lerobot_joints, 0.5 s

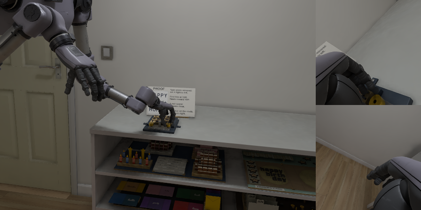R joints 12 36 131 -147 99 -157, 430 -247 345, 0 0 -100, 100 0 0, 96, tips 15 -12 123, 26 105 124, 5 106 125, -16 106 122, -40 102 103. L joints -7 11 78 -45 -61 92, 393 477 47, 9 24 -97, -34 -91 -26, 33, tips 15 -22 125, 23 -70 126, 5 -70 125, -11 -40 66, -27 -38 59. Torso joints 783. Base. Camera 995 -967 558, -40 88 -26, 90 43 4
{"right_j1.pos": 11.9, "right_j2.pos": 36.2, "right_j3.pos": 131.1, "right_j4.pos": -147.2, "right_j5.pos": 99.1, "right_j6.pos": -156.9, "right_grip.pos": 100, "right_thumb_x.pos": 15.0, "right_thumb_y.pos": -12.1, "right_thumb_z.pos": 123.1, "right_index_x.pos": 25.9, "right_index_y.pos": 105.4, "right_index_z.pos": 124.4, "right_middle_x.pos": 5.0, "right_middle_y.pos": 106.3, "right_middle_z.pos": 125.3, "right_ring_x.pos": -16.1, "right_ring_y.pos": 106.2, "right_ring_z.pos": 121.7, "right_little_x.pos": -39.7, "right_little_y.pos": 102.0, "right_little_z.pos": 103.2, "left_j1.pos": -7.0, "left_j2.pos": 10.9, "left_j3.pos": 78.0, "left_j4.pos": -44.8, "left_j5.pos": -60.9, "left_j6.pos": 91.8, "left_grip.pos": 34, "left_thumb_x.pos": 14.7, "left_thumb_y.pos": -22.3, "left_thumb_z.pos": 124.7, "left_index_x.pos": 22.5, "left_index_y.pos": -69.8, "left_index_z.pos": 125.6, "left_middle_x.pos": 5.0, "left_middle_y.pos": -70.2, "left_middle_z.pos": 125.3, "left_ring_x.pos": -11.3, "left_ring_y.pos": -39.9, "left_ring_z.pos": 65.6, "left_little_x.pos": -27.1, "left_little_y.pos": -37.6, "left_little_z.pos": 59.0, "t1.pos": 783.3, "forward.pos": 0.0, "left.pos": 0.0, "turn_left.pos": 0.0}

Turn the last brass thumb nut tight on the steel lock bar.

{"right_j1.pos": 12.1, "right_j2.pos": 36.1, "right_j3.pos": 131.0, "right_j4.pos": -147.3, "right_j5.pos": 99.1, "right_j6.pos": -157.0, "right_grip.pos": 100, "right_thumb_x.pos": 15.0, "right_thumb_y.pos": -12.0, "right_thumb_z.pos": 123.1, "right_index_x.pos": 25.9, "right_index_y.pos": 105.4, "right_index_z.pos": 124.4, "right_middle_x.pos": 5.0, "right_middle_y.pos": 106.3, "right_middle_z.pos": 125.3, "right_ring_x.pos": -16.1, "right_ring_y.pos": 106.2, "right_ring_z.pos": 121.8, "right_little_x.pos": -39.7, "right_little_y.pos": 102.0, "right_little_z.pos": 103.2, "left_j1.pos": -5.3, "left_j2.pos": 14.0, "left_j3.pos": 75.3, "left_j4.pos": -41.8, "left_j5.pos": -59.4, "left_j6.pos": 91.8, "left_grip.pos": 30, "left_thumb_x.pos": 15.8, "left_thumb_y.pos": -26.1, "left_thumb_z.pos": 124.0, "left_index_x.pos": 22.4, "left_index_y.pos": -69.7, "left_index_z.pos": 125.6, "left_middle_x.pos": 5.0, "left_middle_y.pos": -70.5, "left_middle_z.pos": 125.2, "left_ring_x.pos": -11.5, "left_ring_y.pos": -40.6, "left_ring_z.pos": 65.0, "left_little_x.pos": -27.3, "left_little_y.pos": -37.6, "left_little_z.pos": 59.1, "t1.pos": 783.3, "forward.pos": 0.1, "left.pos": 0.1, "turn_left.pos": 0.0}
